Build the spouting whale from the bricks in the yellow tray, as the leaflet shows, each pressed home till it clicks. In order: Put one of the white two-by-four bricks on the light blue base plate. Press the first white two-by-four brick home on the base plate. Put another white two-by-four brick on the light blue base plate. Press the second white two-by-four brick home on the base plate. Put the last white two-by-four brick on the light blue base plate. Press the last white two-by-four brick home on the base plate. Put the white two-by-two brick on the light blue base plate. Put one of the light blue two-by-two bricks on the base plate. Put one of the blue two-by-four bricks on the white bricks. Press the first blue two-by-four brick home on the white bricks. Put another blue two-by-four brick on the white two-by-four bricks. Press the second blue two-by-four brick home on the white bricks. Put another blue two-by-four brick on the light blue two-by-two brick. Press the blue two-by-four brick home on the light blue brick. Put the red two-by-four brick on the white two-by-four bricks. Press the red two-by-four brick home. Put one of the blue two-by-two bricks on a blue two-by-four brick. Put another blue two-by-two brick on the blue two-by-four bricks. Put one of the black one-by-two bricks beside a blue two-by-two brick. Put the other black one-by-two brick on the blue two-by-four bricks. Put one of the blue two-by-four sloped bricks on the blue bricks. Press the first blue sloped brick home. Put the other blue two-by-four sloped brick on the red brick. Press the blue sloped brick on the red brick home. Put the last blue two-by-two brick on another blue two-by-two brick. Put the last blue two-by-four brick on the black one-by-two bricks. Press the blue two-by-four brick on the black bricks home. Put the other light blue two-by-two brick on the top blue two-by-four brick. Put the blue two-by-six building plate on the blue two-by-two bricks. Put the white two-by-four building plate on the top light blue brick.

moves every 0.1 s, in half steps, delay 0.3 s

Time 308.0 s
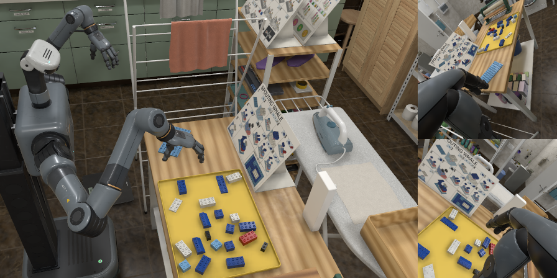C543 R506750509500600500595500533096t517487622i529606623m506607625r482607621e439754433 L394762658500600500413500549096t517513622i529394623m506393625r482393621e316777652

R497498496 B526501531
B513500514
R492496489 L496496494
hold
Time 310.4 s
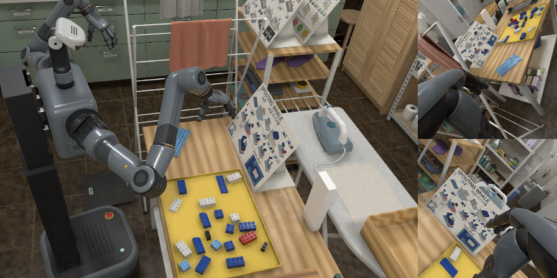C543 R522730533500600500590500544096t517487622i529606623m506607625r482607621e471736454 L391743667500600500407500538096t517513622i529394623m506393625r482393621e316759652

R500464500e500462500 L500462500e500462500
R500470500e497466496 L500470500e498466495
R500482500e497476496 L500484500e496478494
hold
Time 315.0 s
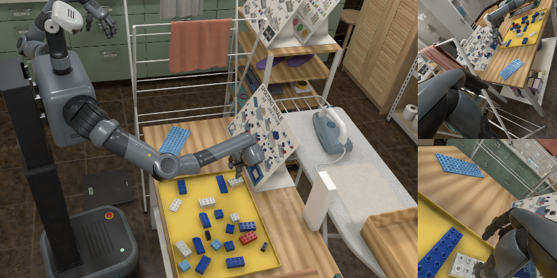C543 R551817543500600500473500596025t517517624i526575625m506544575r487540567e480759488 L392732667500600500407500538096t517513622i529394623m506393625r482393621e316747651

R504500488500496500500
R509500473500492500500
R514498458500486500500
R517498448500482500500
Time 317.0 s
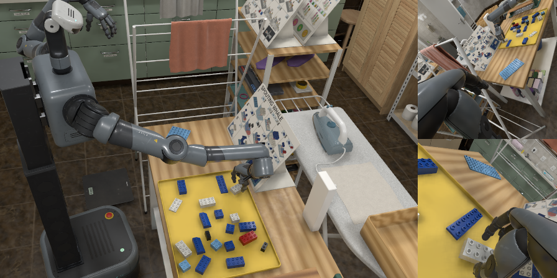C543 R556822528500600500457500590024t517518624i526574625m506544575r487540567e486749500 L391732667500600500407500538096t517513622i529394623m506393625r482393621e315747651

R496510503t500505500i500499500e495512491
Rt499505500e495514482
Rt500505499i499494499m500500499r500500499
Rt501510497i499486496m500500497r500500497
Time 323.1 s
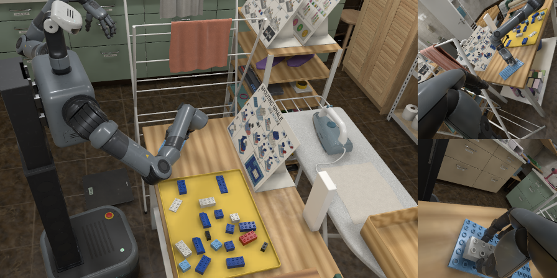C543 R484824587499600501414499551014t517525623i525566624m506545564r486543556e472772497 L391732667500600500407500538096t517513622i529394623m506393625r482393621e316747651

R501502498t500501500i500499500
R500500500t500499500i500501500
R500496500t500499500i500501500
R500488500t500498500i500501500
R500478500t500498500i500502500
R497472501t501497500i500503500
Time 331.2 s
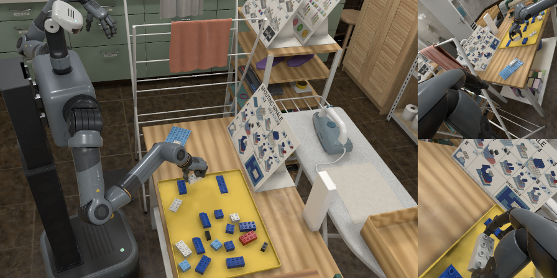C543 R505815538500600500585500553038t516508624i527581625m506544564r487542557e427781456 L391732667500600500407500538096t517513622i529394623m506393625r482393621e316747651

R453498591502468501500
R453498591502466501500
R451498590502466501500
R451498590502468501500
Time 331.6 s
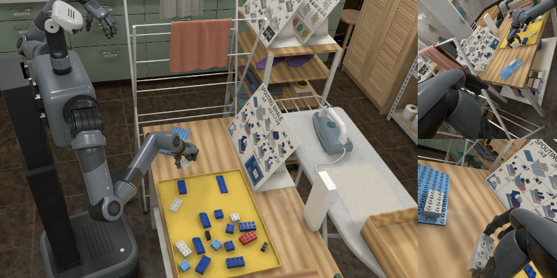C543 R495815556500600500572500570038t516508624i527581625m506545564r486543556e435783463 L392732667500600500407500538096t517513622i529394623m506393625r482393621e316747651

R452500588502470501500
R454504584502470501500
R465512565502476501500
R480516541500486500500
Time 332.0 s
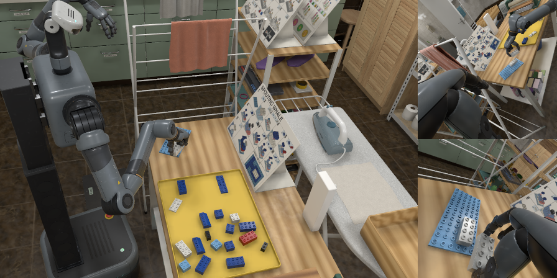C543 R483815578500600500549500587038t516508624i527581625m506545564r486543556e444786474 L392732667500600500407500538096t517513622i529394623m506393625r482393621e316747651

R489512517500494500500t504520499
R496502503502498501500
hold
hold
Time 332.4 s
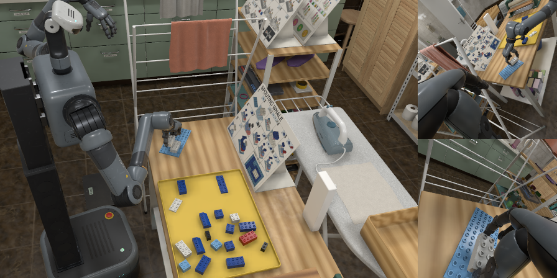C543 R478818589500600499538501592039t516508624i527581625m506545564r486543556e447788481 L391732667500600500407500538096t517513622i529394623m506393625r482393621e316747651

R497506501500502500500
R494512504501504498500
R496518503501504498500
R500522500
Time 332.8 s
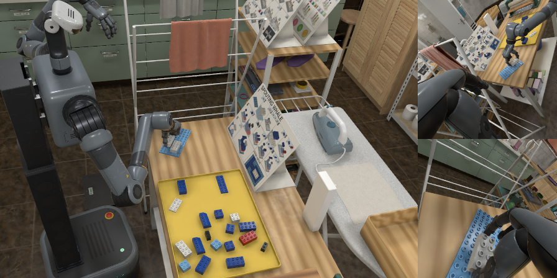C543 R478818588499600500538500592039t516508624i527581625m506545564r486543556e447788481 L392732667500600500407500538096t517513622i529394623m506393625r482393621e316747651

R504520497
R504516497
R504514497
R501510498
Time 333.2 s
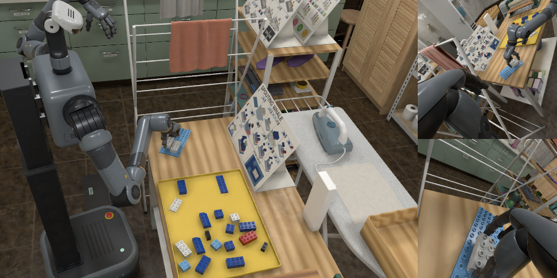C543 R477822589500600500540500592039t516508624i527581625m506545564r486543556e445789481 L391732667500600500407500538096t517513622i529394623m506393625r482393621e316747651

R500508500
R500508500
R500510500
R500514500
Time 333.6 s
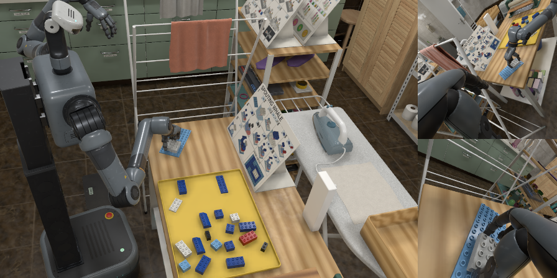C543 R478825588500600500540500592039t516508624i527581625m506545564r486543556e444789480 L391732667500600500407500538096t517513622i529394623m506393625r482393621e316747651

hold
hold
R500506500t503515499i499486498
R500500500t501505500i500495500
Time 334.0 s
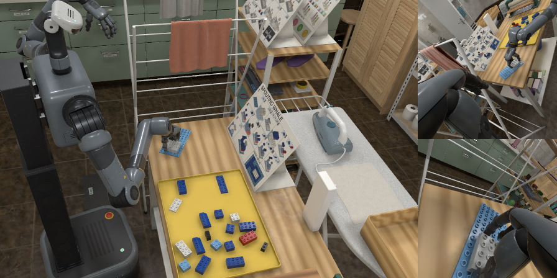C543 R478825588500600501540499592039t516507624i527581625m506545564r486543556e444789481 L391732667500600500407500538096t517513622i529394623m506393625r482393621e316747651

R502498501t500499500i500501500
R500496500t500499500i500501500
R501486498t500499500i500502500
R500476500t500498500i500502500
R502472505t500497500i500503500
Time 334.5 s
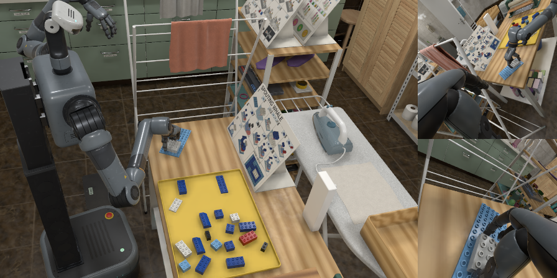C543 R478825589500600500540500592042t516506624i527582625m506545564r486543556e444789481 L392732667500600500407500538096t517513622i529394623m506393625r482393621e316747651

R505474513t500498500i500505500m500499504r500499503
R513482533503500499500t500501500m500500506r500498506
R516492548t501502500i500502500m500500506r500498508
R513504538503500499500t501501500m500500506
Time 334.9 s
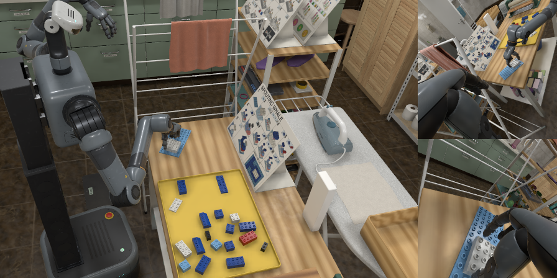C543 R478819590500600500540500592046t516503624i527586625m506544565r487542557e446788482 L391732667500600500407500538096t517513622i529394623m506393625r482393621e316747651

R505512521m500499505r500500504
R502516505
R500516500m500500502
R501522498r500500501
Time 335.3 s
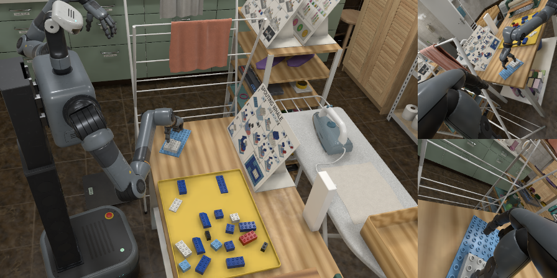C543 R481819598501600502540498592045t517504624i527588625m506544573r487540565e449789489 L392732667500600500407500538096t517513622i529394623m506393625r482393621e316747651

R501534494
R502540492t500502500
R503544490
R501544489
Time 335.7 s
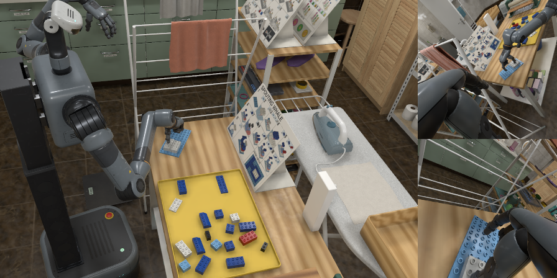C543 R481821598501600502540498592046t517503623i527588625m506544575r487540567e449789490 L391732667500600500407500538096t517513622i529394623m506393625r482393621e315747651

Rt501502501
hold
hold
R501518494t502502502
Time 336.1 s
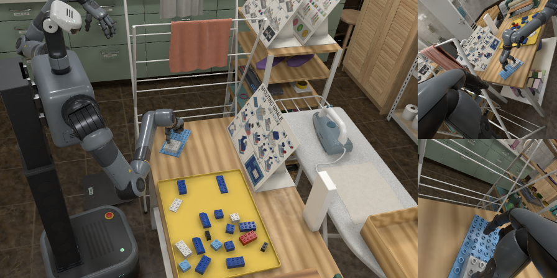C543 R481821598500600501540499592046t516504623i527588625m506544575r487540567e449789490 L391732667500600500407500538096t517513622i529394623m506393625r482393621e315747651

R502496496t502499502i500503500
R506478492508504497500t502497501
R509464478506510496500t501497500i500502500
R518468446504524497500t499498499
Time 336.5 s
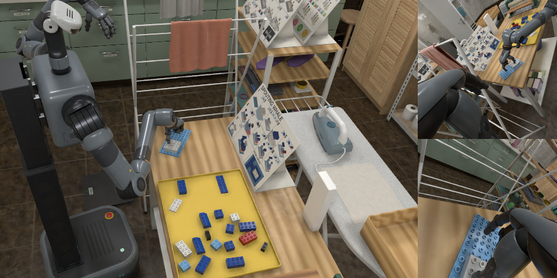C543 R481821598500600500540501592045t517505624i527589625m506544575r487540567e449789490 L391733667500600500407500538096t517513622i529394623m506393625r482393621e316747651

R532480418502536501500t499499499
R540492401502542501500
R542498398500544500500
R537500398499546502500
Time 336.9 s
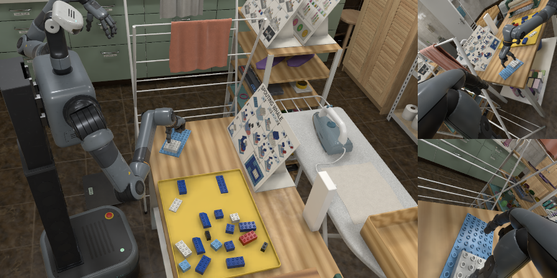C543 R485815587501600503555498584049t517502624i528591625m506544575r487540567e445789482 L391732667500600500407500538096t517513622i529394623m506393625r482393621e316747651

R534500399497546501500
R531500397497546501500
R530502394499546502500
R527502395499546502500
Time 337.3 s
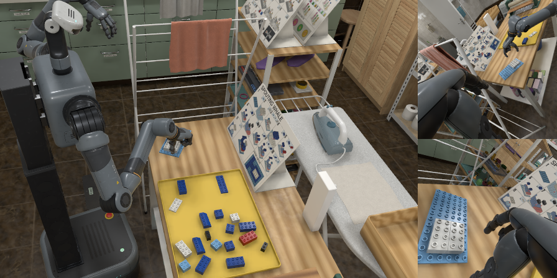C543 R493814567501600503577498563049t517502623i528591625m506544575r487540567e433789470 L392732667500600500407500538096t517513622i529394623m506393625r482393621e316747651

R524500393497546501500e453488468
R521500394497546501500
R518500395497546501500
R515500393497546501500
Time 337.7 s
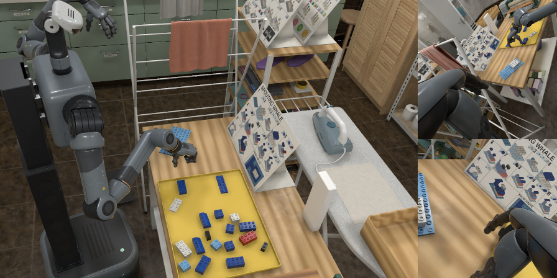C543 R499814541501600502596499529049t517502623i528591625m506544575r487540567e422786462 L391732667500600500407500538096t517513622i529394623m506393625r482393621e316747651

R511500392499546502500
R509500391499546502500
R507500392497546501500
R502500392497546501500e466492497
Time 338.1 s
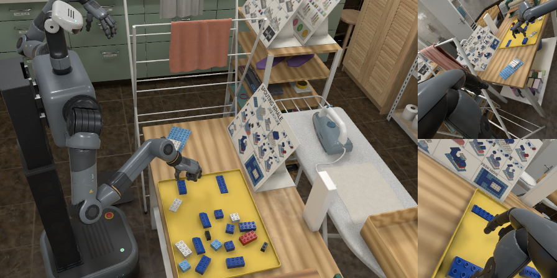C543 R503814517500600502600500495049t517502623i528591625m506544575r487540567e411785459 L391732667500600500407500538096t517513622i529394623m506393625r482393621e316747651

R500502393497546501500e470494498
R498502392497546501500e471498504
R494500390497546501500e475500505
R491500393497546501500e479500507
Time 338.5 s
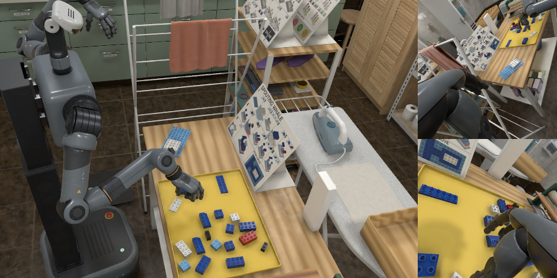C543 R503814496500600502594500465049t517502623i528591625m506544575r487540567e402783459 L391732667500600500407500538096t517513622i529394623m506393625r482393621e316747651

R490502395499546502500e485500508
R488502394499546502500e489502508
R486504397497542501500e493504505
R487514422497532501500e496504504
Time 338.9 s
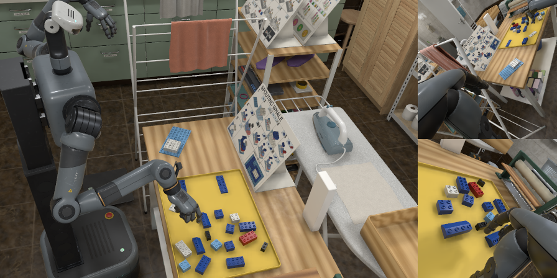C543 R501814469500600501573501432049t517502623i528591625m506544575r487540567e397783460 L391732667500600500407500538096t517513622i529394623m506393625r482393621e316747651

R492520449498522499500
R496512476
R500504496
hold
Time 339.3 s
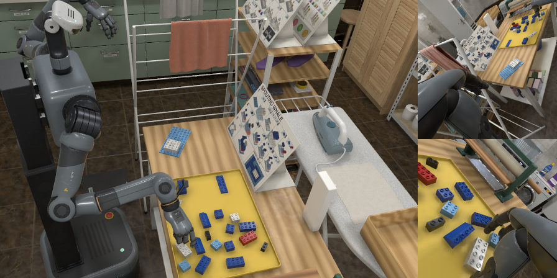C543 R499816453500600501555501416049t517502623i528591625m506544575r487540567e396784461 L391732667500600500407500538096t517513622i529394623m506393625r482393621e316747651

hold
R504512502
R504526504
R504530504
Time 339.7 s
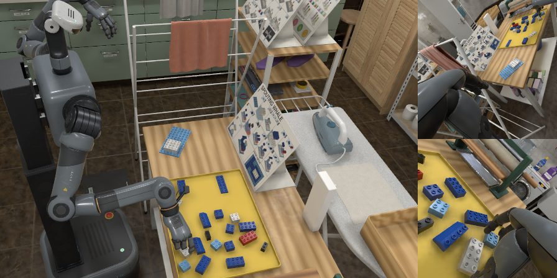C543 R499817451500600500553500415049t517502623i528591625m506544575r487540567e396784461 L391732667500600500407500538096t517513622i529394623m506393625r482393621e316747651

R501528503t500503500i500498500
R499524502500502500500t500505500i500496500
R500520500t500505500
R500514500t500505500i500496500
